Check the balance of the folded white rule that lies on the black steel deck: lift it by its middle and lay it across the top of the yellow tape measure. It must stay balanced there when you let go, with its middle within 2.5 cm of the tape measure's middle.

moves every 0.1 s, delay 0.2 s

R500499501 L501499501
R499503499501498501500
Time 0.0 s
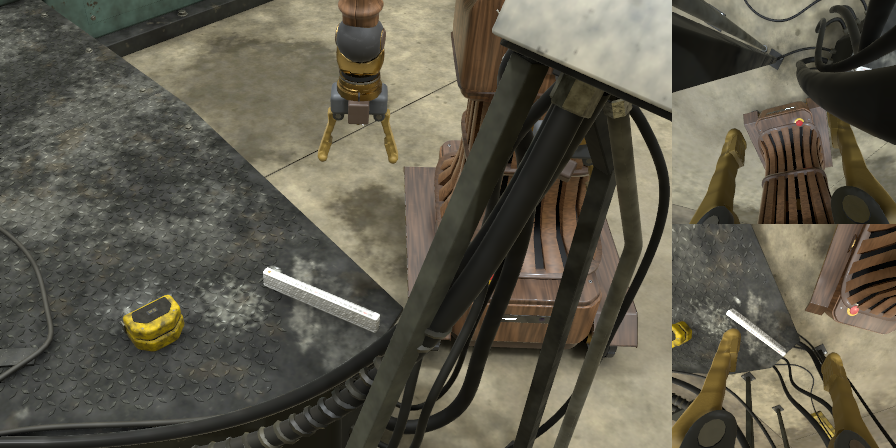C541 R507683498500600500600500495100e509551504 L575671454500600500400500505100e643587473

R497508495502494501500 L500499501
R494515490505489503500
R491522484507483504491
R489527480508479505500
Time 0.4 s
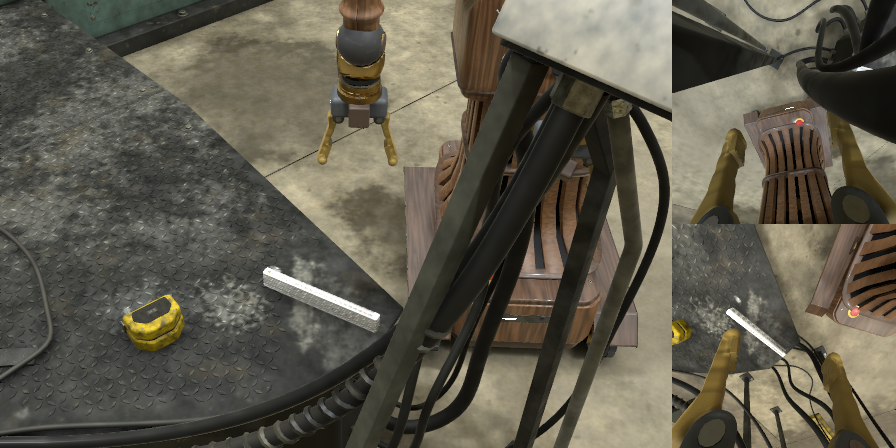C541 R506684497499600502600501498100e509552502 L575671453500600500400500505100e643587473

R489529478509478505491
R489530477509477505500
R489530477509477505490
R489531478509477505500
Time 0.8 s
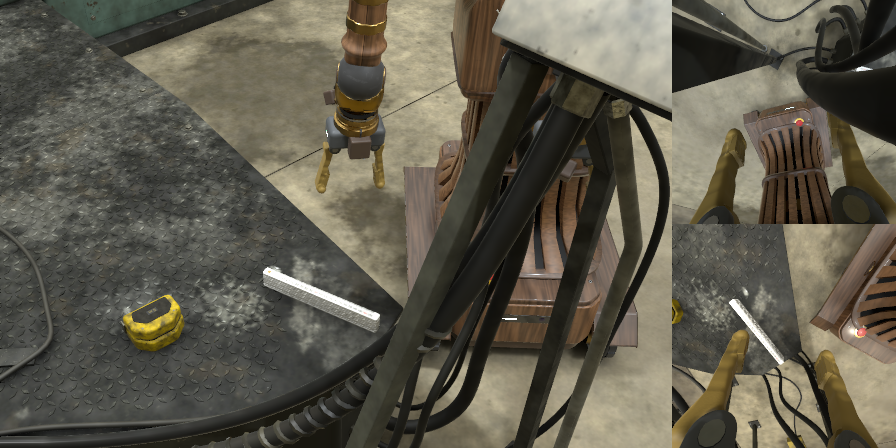C541 R503693490493599510598505521083e514561493 L575671453500600500400500505100e643587473

R489531479509477506491
R490531480509477506500
R490531480509476506493
R490532481509476506500
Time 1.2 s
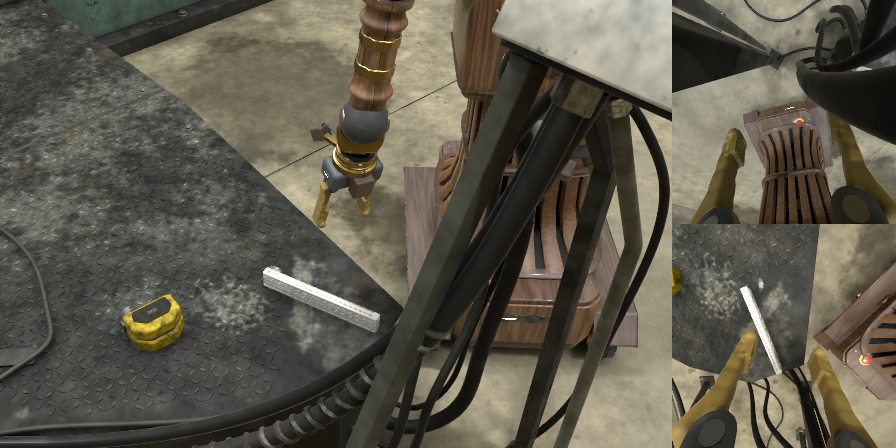C541 R499703483484597518589507546064e520573485 L575671453500600500400500505100e643587473

R490533483509476506500
R490535485509477505500
R490536487509477505500
R491534489509479505500
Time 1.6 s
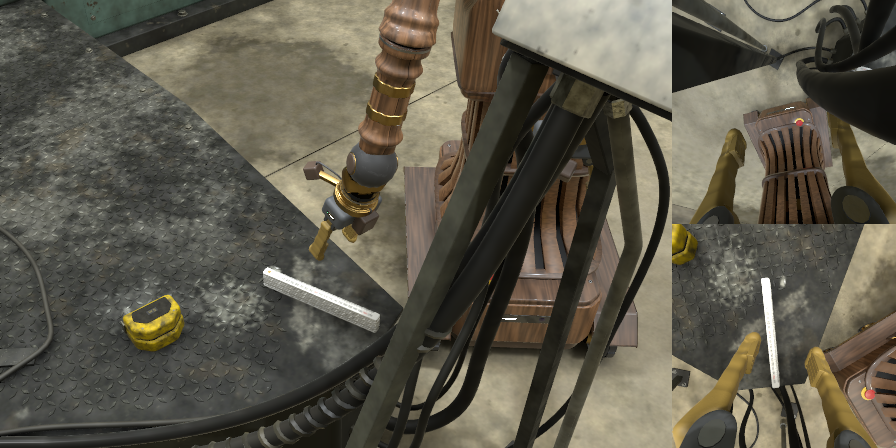C541 R496714477472593522573505568058e526586479 L575671453500600500400500505100e643587473

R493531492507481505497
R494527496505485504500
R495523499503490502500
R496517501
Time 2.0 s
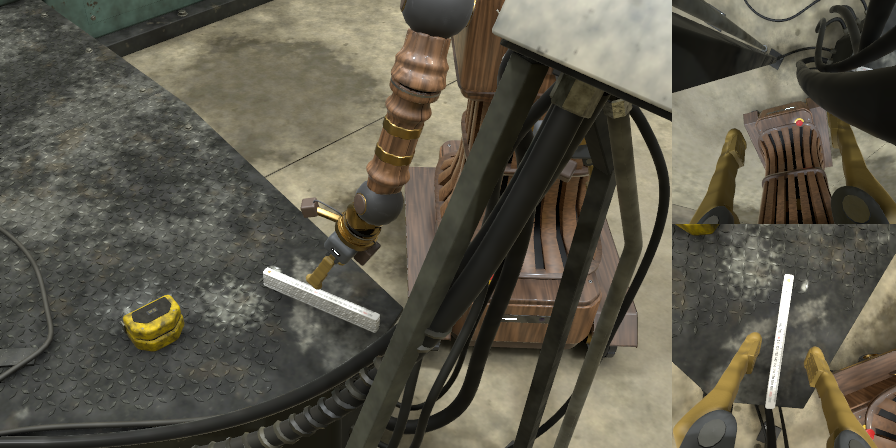C541 R493725473462589524555501583055e530601477 L575671453500600500400500505100e643587473

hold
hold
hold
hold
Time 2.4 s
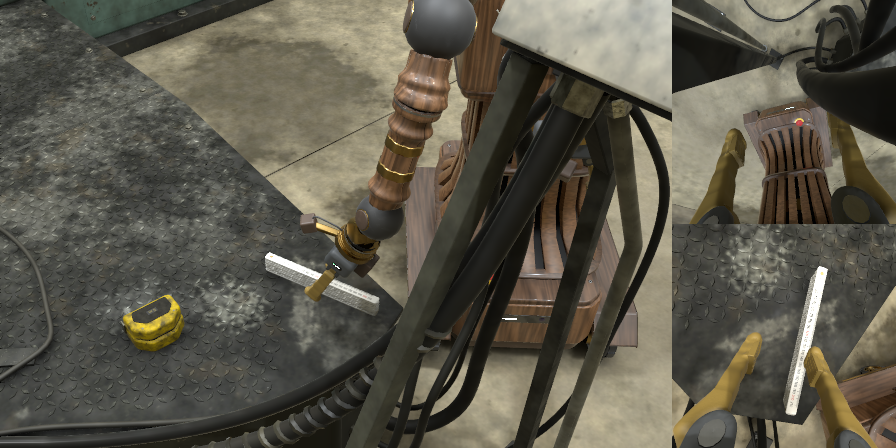C541 R492730473460588524550500587055e532608476 L575671453500600500400500505100e643587473

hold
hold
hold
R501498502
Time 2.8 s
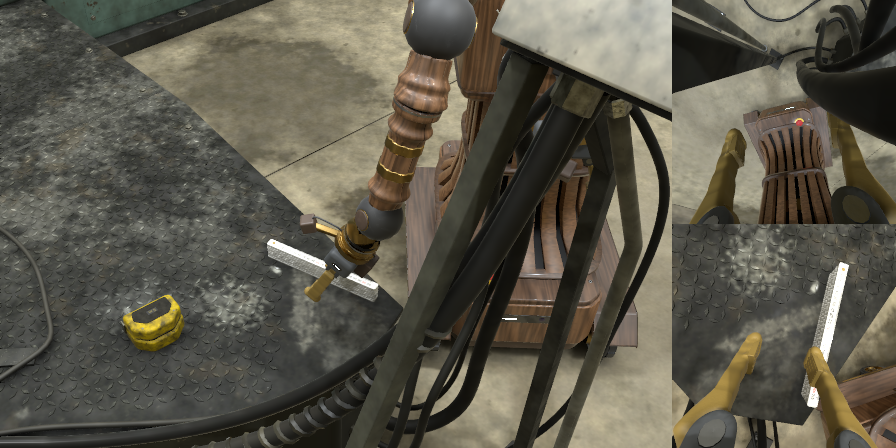C541 R492730473460588523550500587055e532608476 L575671453500600500400500505100e643587473

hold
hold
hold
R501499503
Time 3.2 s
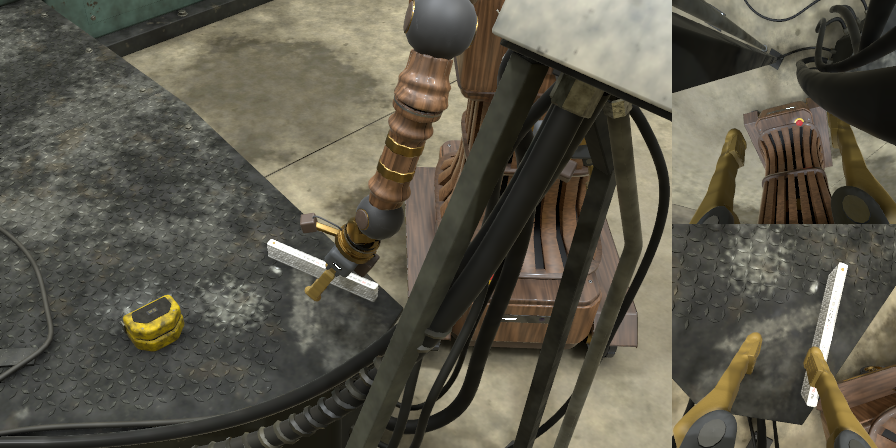C541 R492730473460588523550500587055e532608476 L575671453500600500400500505100e643587473

R501499510
R501499519
R501500529
R501500535500501501500
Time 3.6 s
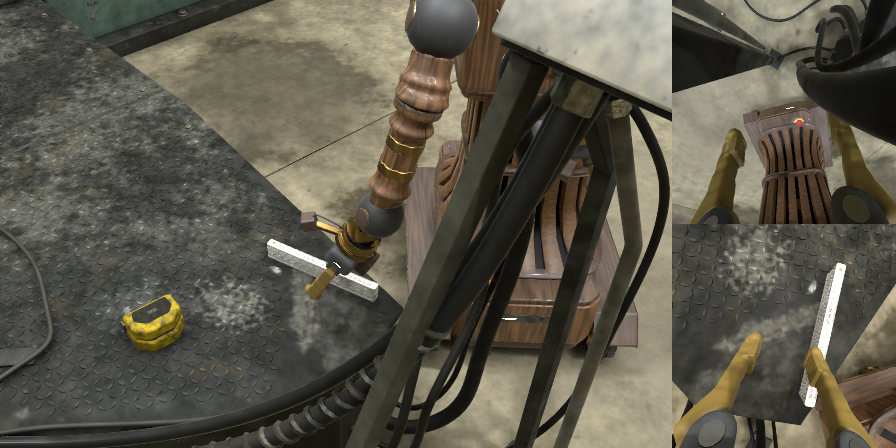C541 R492730474460588523550500587055e532608476 L575671453500600500400500505100e643587473

R500502539
R500506539500502501500
R498515532
R497524523
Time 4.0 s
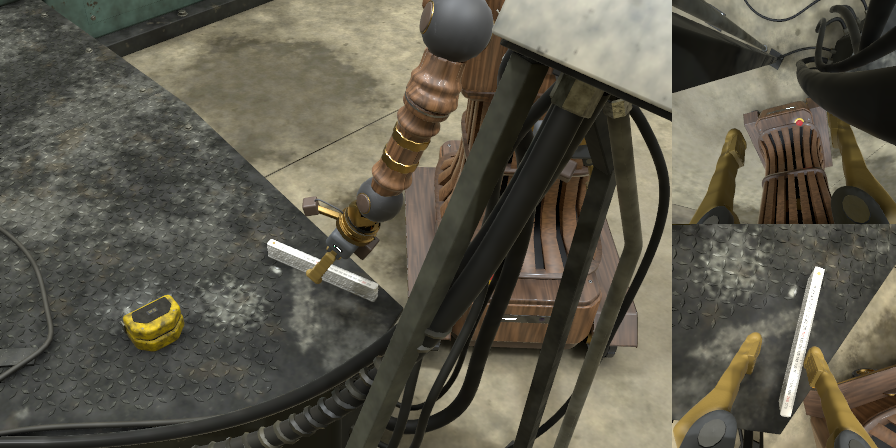C541 R492731485459588523550500586055e537609476 L575671453500600500400500505100e643587473

R496529514
R496529508
R496523505
R497517503
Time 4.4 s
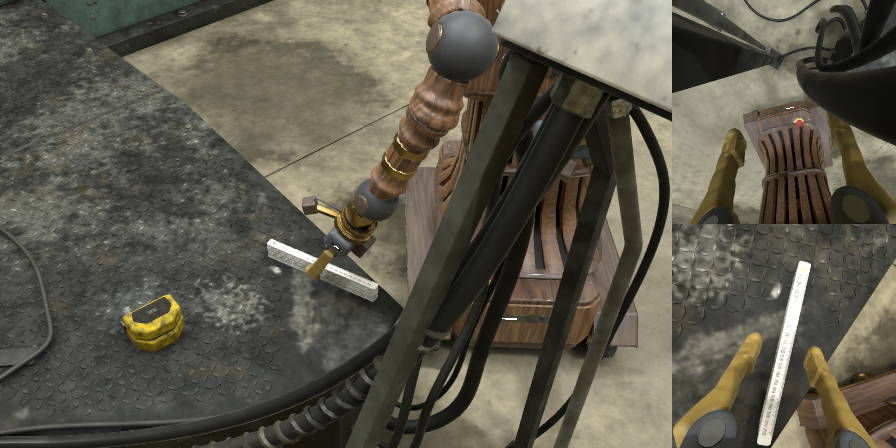C541 R491738492459588524552500586055e540617477 L575671453500600500400500505100e643587473

hold
R500504502
hold
R501500501500500500460
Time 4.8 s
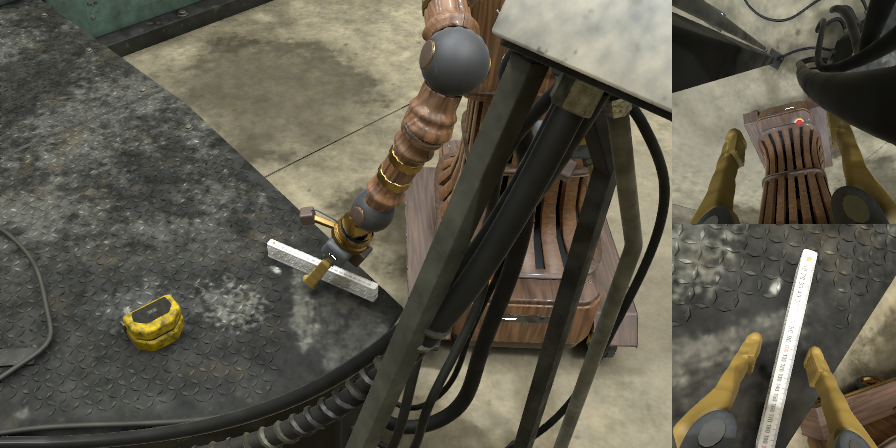C541 R490744493459588524552500586055e538623478 L575671453500600500400500505100e643587473

R500499501500500500460
R500499501500500499460
R500499501500500499460
hold
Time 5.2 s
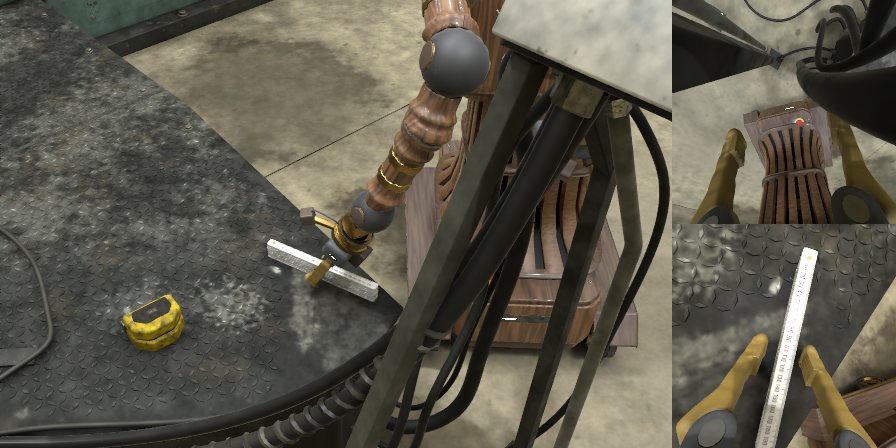C541 R490744493459588524552500586032e538624478 L575671453500600500400500505100e643587473

R501500501500500500500
hold
hold
hold
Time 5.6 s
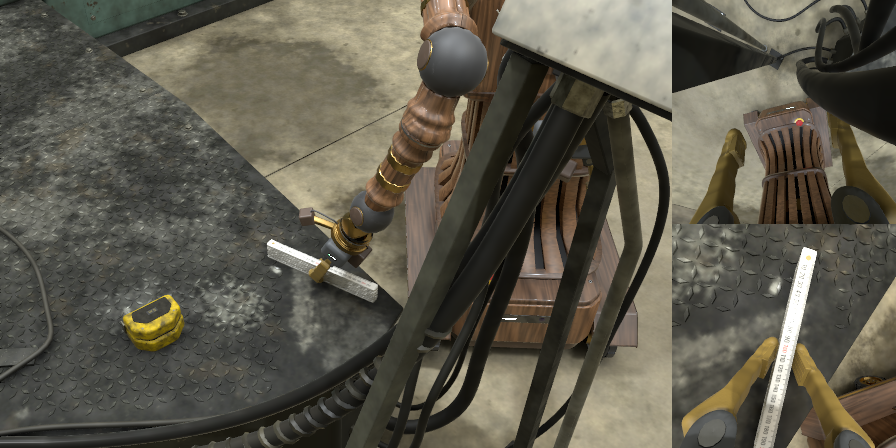C541 R490744493459588525552500586016e538623478 L575671453500600500400500505100e643587473

hold
R497490500500499500500
R492480497500498500500
R481468492500495500500
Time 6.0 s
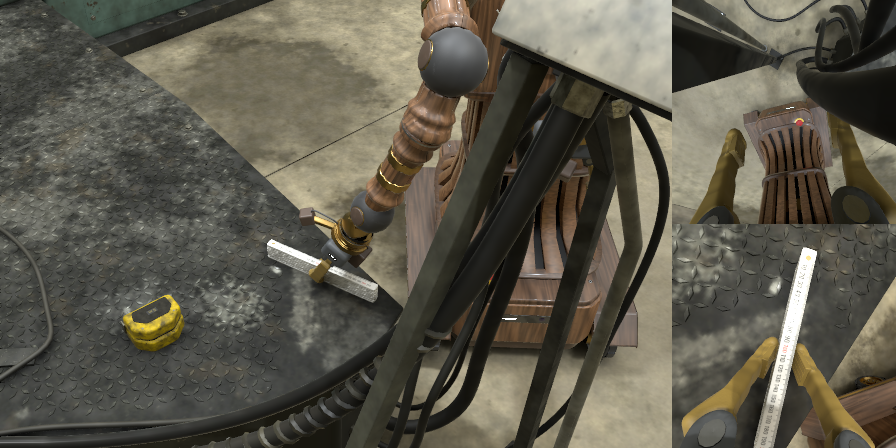C541 R490744493459588524552500586016e538623478 L575671453500600500400500505100e643587473

R471462487500492500500
R459461481500488500500
R449464476500485500500
R442470473500484500500
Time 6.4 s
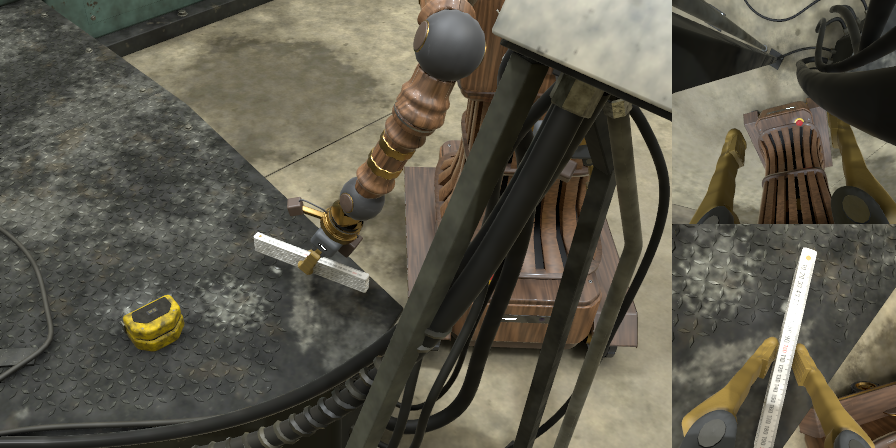C541 R484734489458588522546500589016e536616477 L575671453500600500400500505100e643587473

R438476470500483500500
R436481469500483501500
R435486468500483501500
R434491468499483501500
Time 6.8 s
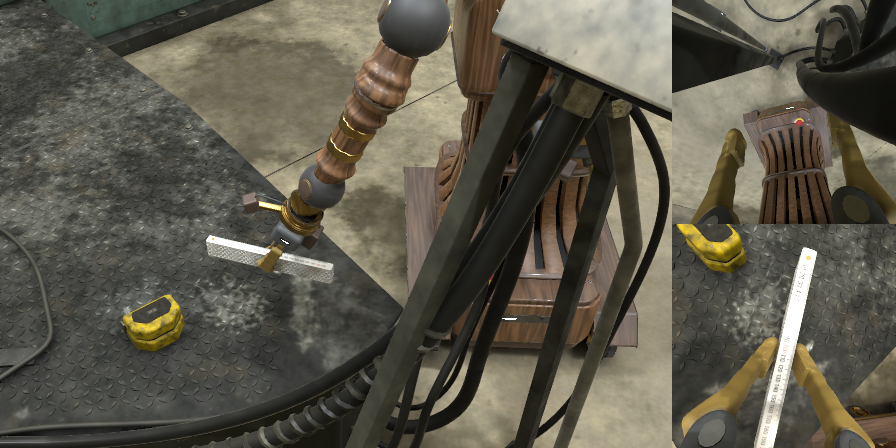C541 R468726481456588515532499595016e523608477 L575671453500600500400500505100e643587473

R434496468499483500500
R434500468499482500500
R436504469499482500500
R442506472499483501500
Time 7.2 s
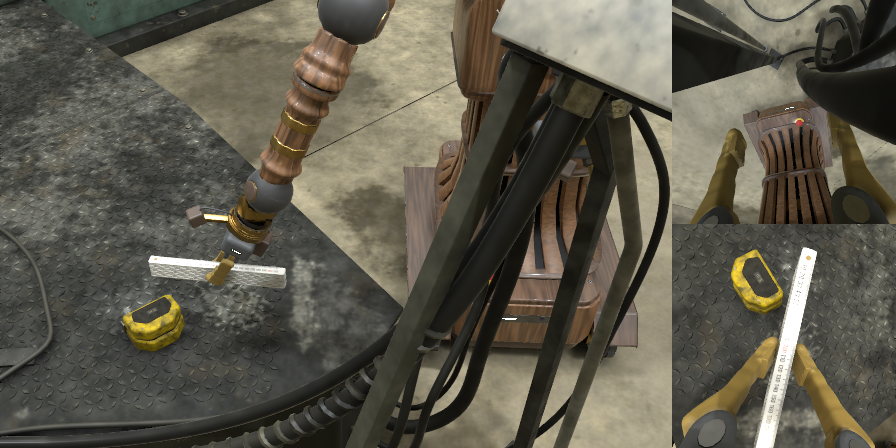C541 R444723469454588506511499599016e504606483 L575671453500600500400500505100e643587473

R450508478499486501500
R462508484499490501500
R473508491
R485505496499497500500
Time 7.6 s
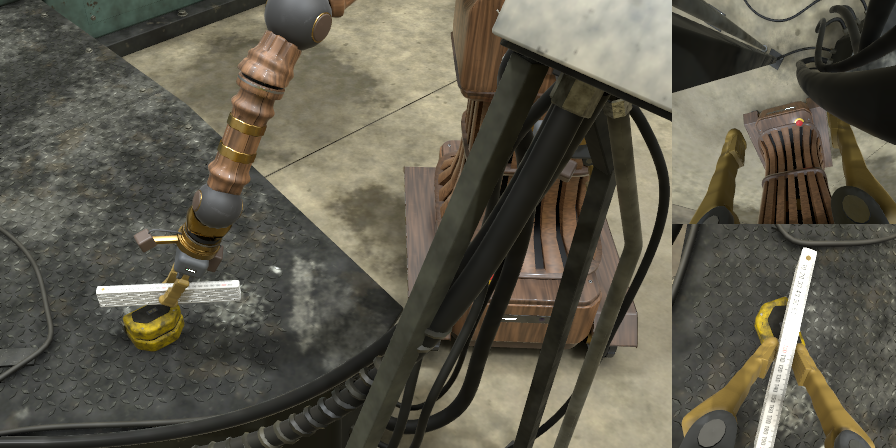C541 R426726460453588498493499600016e485614494 L575671453500600500400500505100e643587473

hold
hold
hold
hold
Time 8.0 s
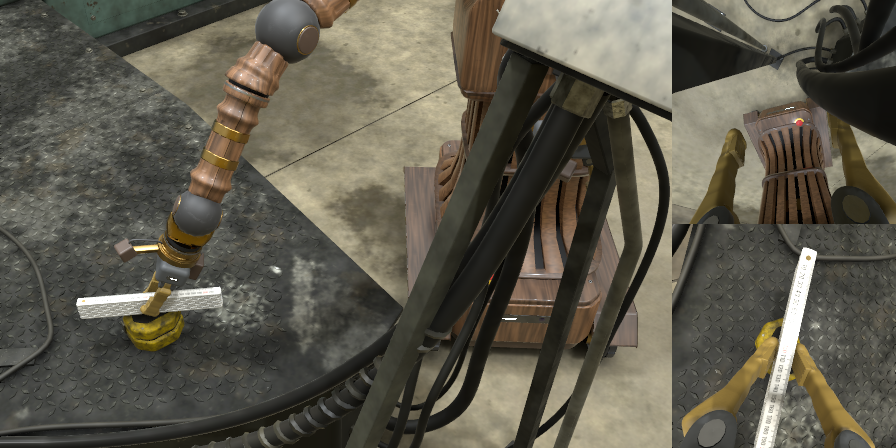C541 R420728458453588496489499599016e480623500 L575671453500600500400500505100e643587473

hold
hold
hold
hold
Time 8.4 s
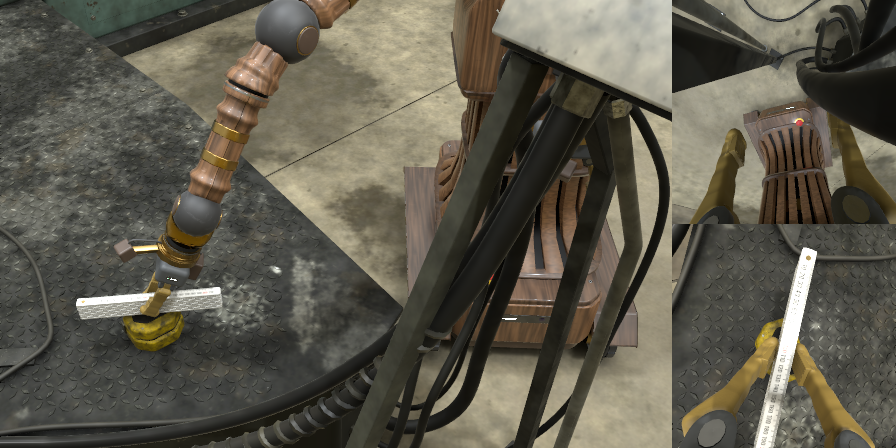C541 R420729458453588495489500599016e480623500 L575671453500600500400500505100e643587473

R503497501
hold
hold
hold
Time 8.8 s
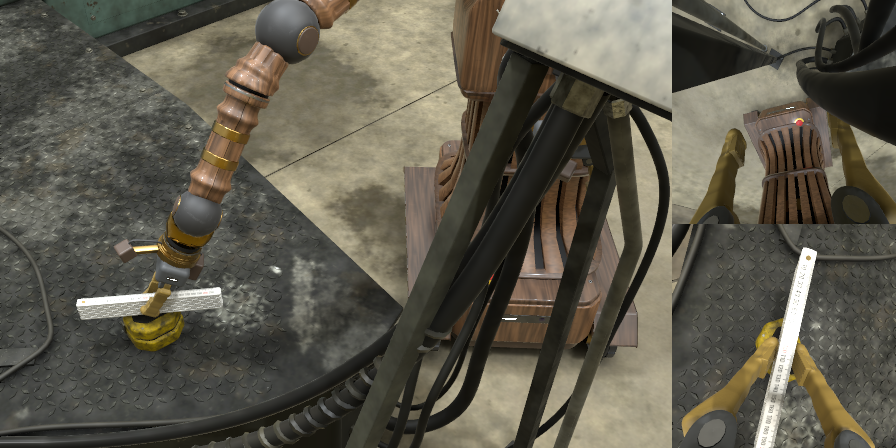C541 R420729458453588495489500599016e480623500 L575671453500600500400500505100e643587473

hold
R502499503
R503501503499500501500
R503502503
